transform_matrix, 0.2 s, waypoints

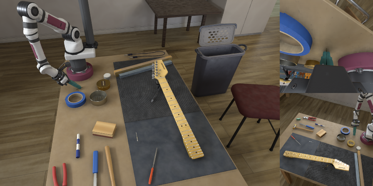R 159 -6 865, -22 54 -81, -93 -38 0, 0. Camera 1149 178 1637, -74 15 -66, 20 98 0
matrix: 0.305 -0.926 -0.222 0.159 -0.749 -0.377 0.545 -0.006 -0.588 0.000 -0.809 0.865; gripper: 0.000

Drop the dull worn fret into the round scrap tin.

matrix: 0.317 -0.921 -0.225 0.159 -0.749 -0.389 0.537 -0.006 -0.582 -0.002 -0.813 0.868
